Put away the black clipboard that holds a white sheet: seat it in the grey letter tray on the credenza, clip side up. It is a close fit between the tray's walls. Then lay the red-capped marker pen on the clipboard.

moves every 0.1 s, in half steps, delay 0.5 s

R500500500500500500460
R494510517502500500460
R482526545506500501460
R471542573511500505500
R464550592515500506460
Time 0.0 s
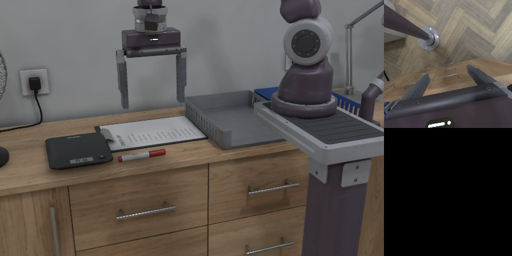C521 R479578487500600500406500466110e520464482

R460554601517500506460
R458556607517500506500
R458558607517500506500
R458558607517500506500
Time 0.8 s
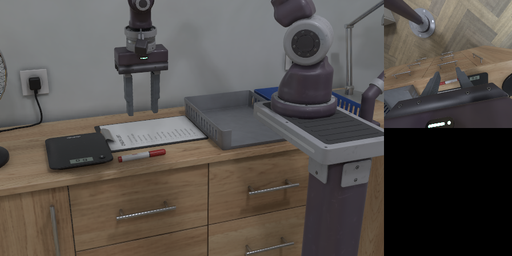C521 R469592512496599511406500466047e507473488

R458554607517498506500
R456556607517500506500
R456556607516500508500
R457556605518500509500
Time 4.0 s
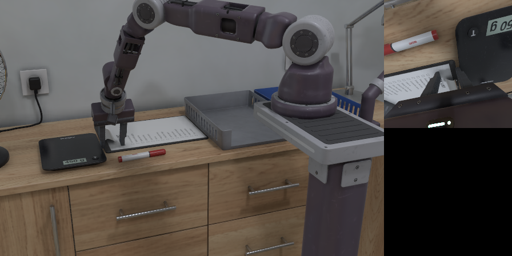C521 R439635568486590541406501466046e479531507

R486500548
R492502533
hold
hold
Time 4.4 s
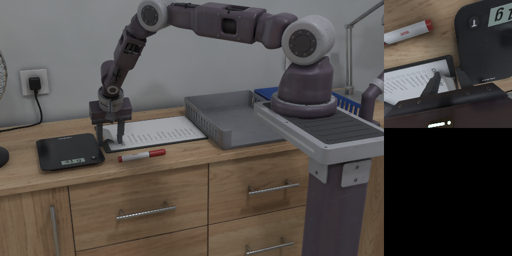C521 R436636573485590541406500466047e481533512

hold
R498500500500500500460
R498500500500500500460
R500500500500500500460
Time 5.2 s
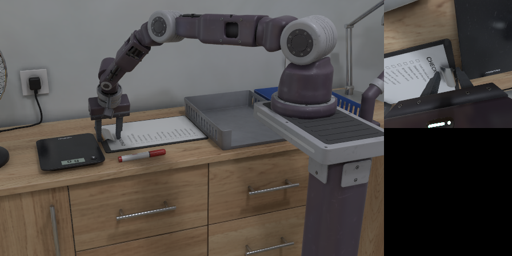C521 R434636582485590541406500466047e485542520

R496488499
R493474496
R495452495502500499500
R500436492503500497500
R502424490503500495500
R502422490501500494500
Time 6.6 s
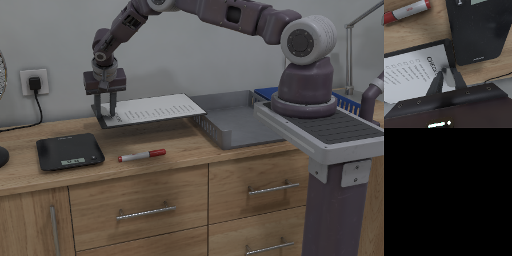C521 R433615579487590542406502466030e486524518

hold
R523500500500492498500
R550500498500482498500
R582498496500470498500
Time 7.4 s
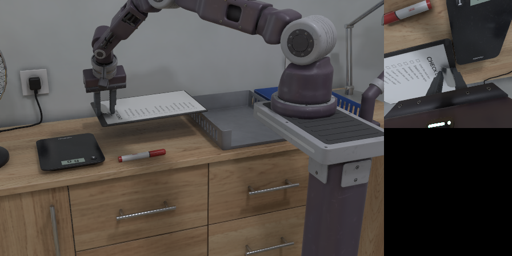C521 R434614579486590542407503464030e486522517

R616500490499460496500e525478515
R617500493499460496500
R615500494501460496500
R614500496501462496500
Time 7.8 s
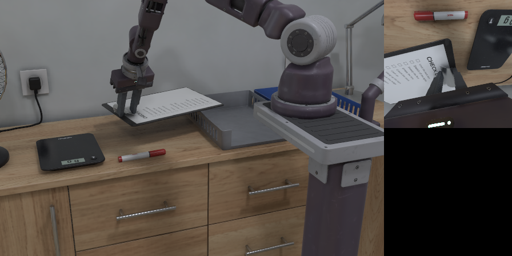C521 R452614578476590537418502442030e491508517

R614500500501460496500
R613498504500460498500e573498560
R612498508500460498500e576504559
R611500512500460498500e579510555
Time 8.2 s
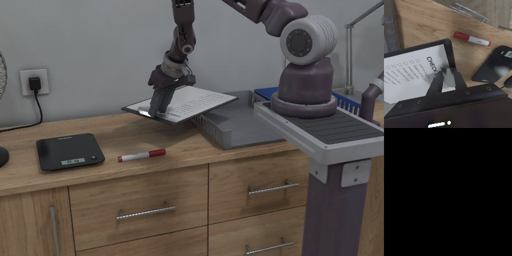C521 R475614576466590528438501421030e497503520

R608500515500460498500e578514551
R609498517500460498500e579518547
R607498517502460499500e576522540
R607498519502460499500e575526538
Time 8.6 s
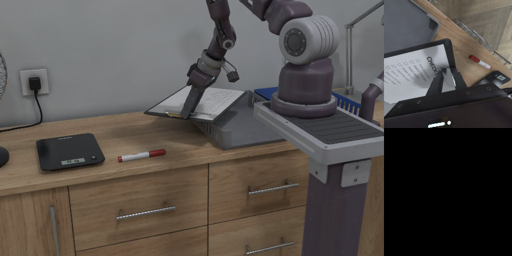C521 R497614575460590517463501407030e510501532

R607500517502460499500e574532533
R605500516502462499500
R597498516502466499500
R577498513502474499500
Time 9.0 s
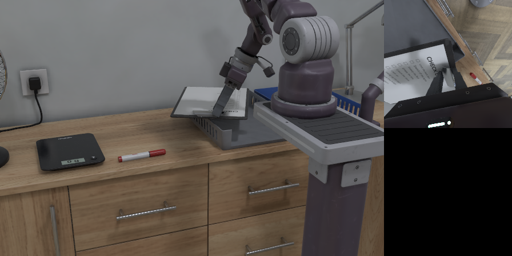C521 R518614578457590504491500400030e526504542

R555500510502482500500
R530500505502490500500
hold
hold
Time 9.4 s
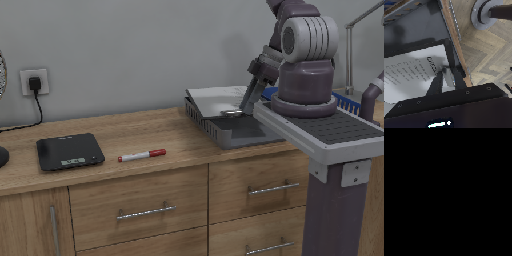C521 R539614581458590491520500402030e541510549

hold
R500498502501500502500
hold
R500508502
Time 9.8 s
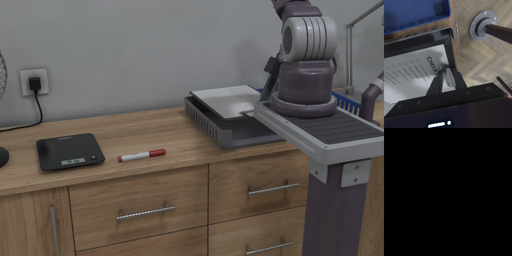C521 R551614582460590485534499406030e549514552

R498524501503500505500
R498540501
R500550502
R500554502
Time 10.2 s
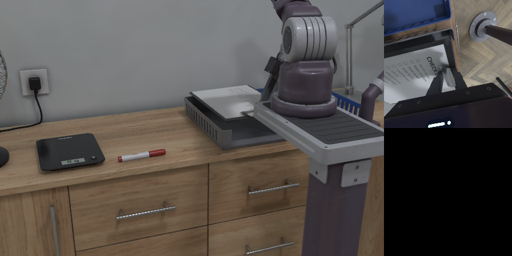C521 R551614583460590485535500406030e549514552

R500554500
R500550500
R500542502
R500534502
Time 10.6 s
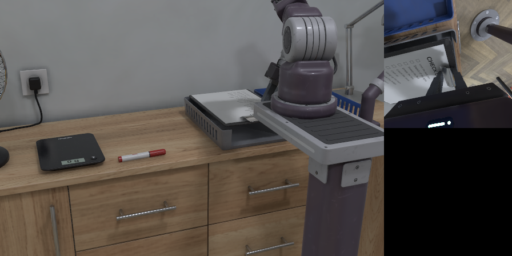C521 R551620583458590485535501406030e551518553

R500526500
R502518500
hold
hold
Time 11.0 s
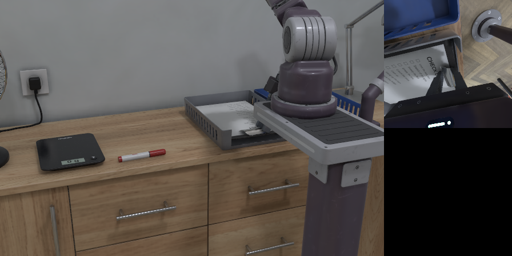C521 R551630583458590485535500406030e552526555

R500502502500500500510
R500502502500500500507
hold
hold
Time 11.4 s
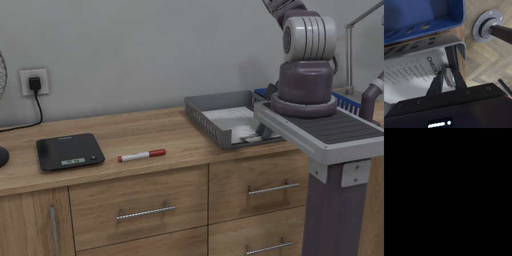C521 R551635583458590485535501406030e553530555

hold
hold
R500498498
R500476498
R498448500
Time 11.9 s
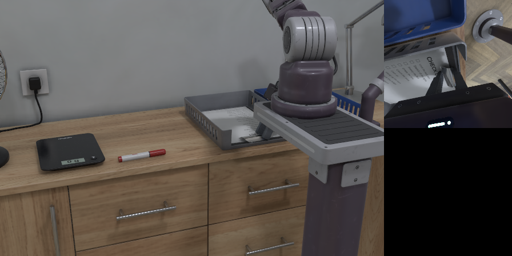C521 R551635583458590485535501406036e553531555

R488420497501500496500
R474408489502500492500
R444424477502498490500
R419452469503498488500
R400480462503498486500
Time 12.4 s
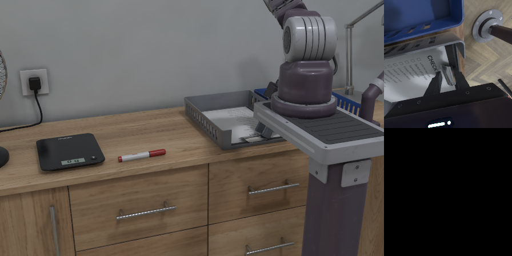C521 R551632583458590485535501406037e553529555

R394494461506498485500
R395502459506496485500
R393502458505496487500
R392502460503498486500
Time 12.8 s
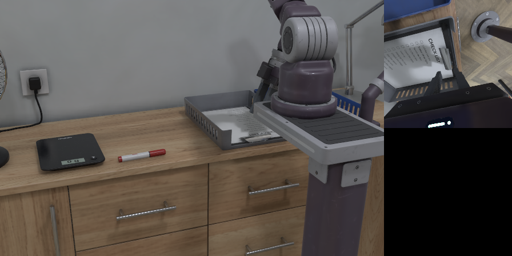C521 R544617580463592487535501406037e545514551

R394502461505498487500
R396508461506498485500e411498436
R397514459505498487500e413508437
R394520461505498487500
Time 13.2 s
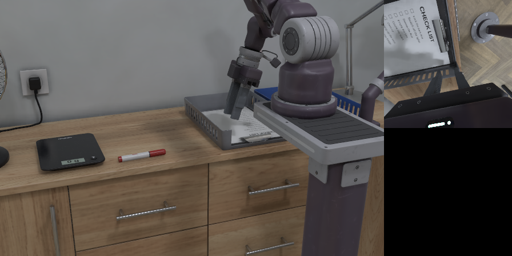C521 R523616572473596490536501407037e526504542

R396524461505498489500
R396528461505498489500
R396530461505498489500
R398530462505498487500
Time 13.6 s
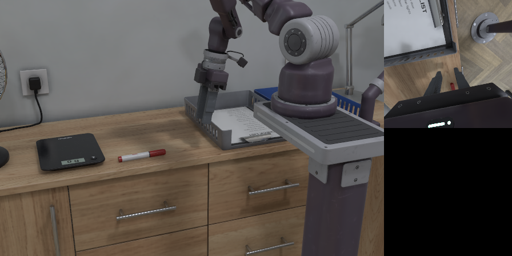C521 R503617565483598493538500407037e509502531

R404528463505498489500
R421522470504498491500
R443516479
R470508488500500498500
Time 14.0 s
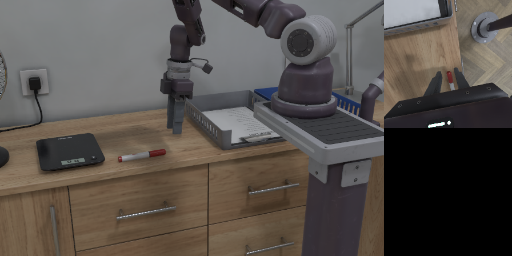C521 R483622557492600497539500408037e493507519

hold
R498500500
hold
hold
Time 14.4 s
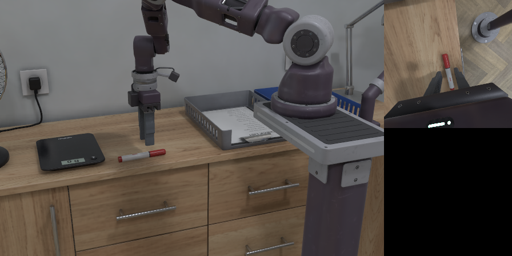C521 R466627550500600500540500408037e481517507

R502516500500500500509
R502530500500502500500
R500538500
R500538500
R500532502
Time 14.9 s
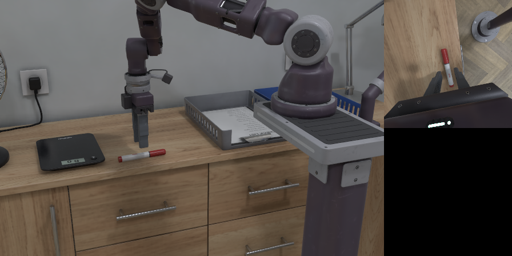C521 R463627549500600500540500408037e480519505

R500526500
R498514500
R500506500
hold
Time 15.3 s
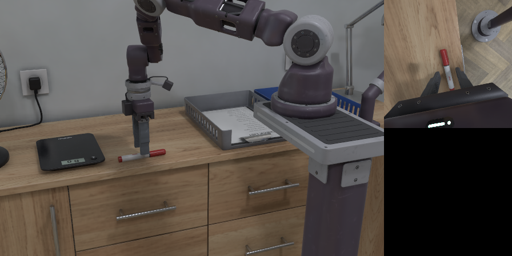C521 R463633549500600499539499408046e479523506

hold
R500500500500500500460
R500500500500500500460
R500500500500500500460
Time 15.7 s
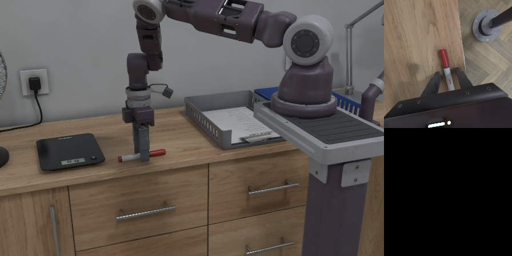C521 R463637549500600499539499408046e479527507

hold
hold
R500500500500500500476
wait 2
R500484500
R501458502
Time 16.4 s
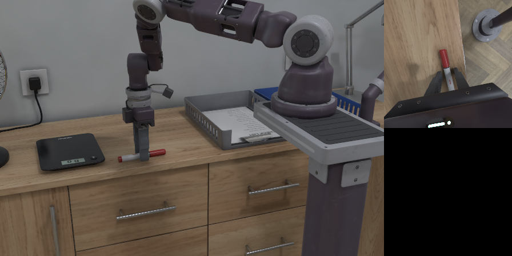C521 R463637549500600500539500408024e479527507

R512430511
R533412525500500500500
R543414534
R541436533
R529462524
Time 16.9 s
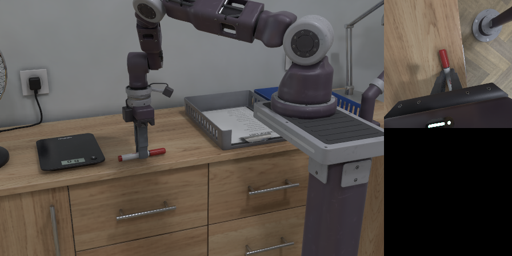C521 R463635549500600500539500408016e479526507

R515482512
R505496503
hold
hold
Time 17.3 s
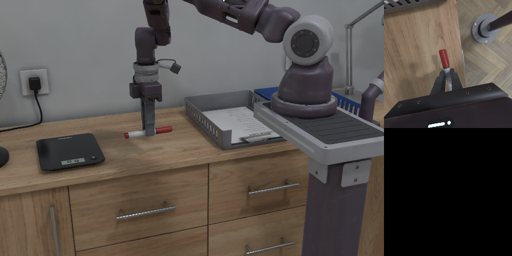C521 R469620554499600500539500408017e482514507

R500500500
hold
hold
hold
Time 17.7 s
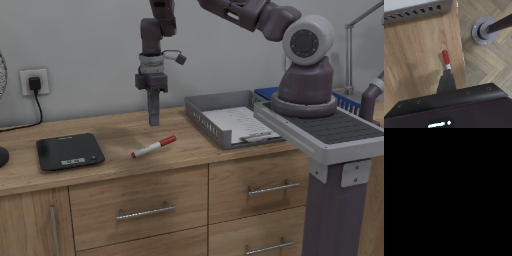C521 R472616557500600500539500408000e484511508

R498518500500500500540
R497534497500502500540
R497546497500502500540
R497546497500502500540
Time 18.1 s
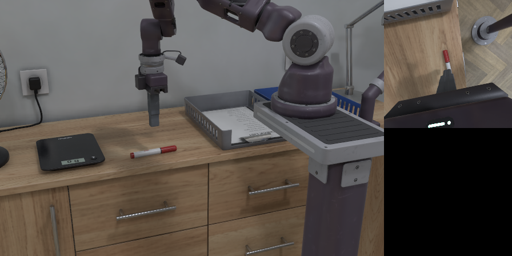C521 R472616557500600500539500408000e484511508

R496546499500502500540
R497546497500502500520
R497546497
R497544497
R498540500
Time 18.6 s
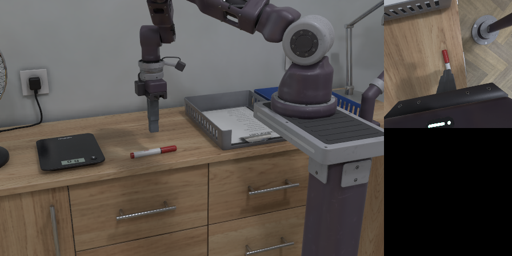C521 R471622556500600500539500408004e483514509

R500532500
R500520500
hold
hold
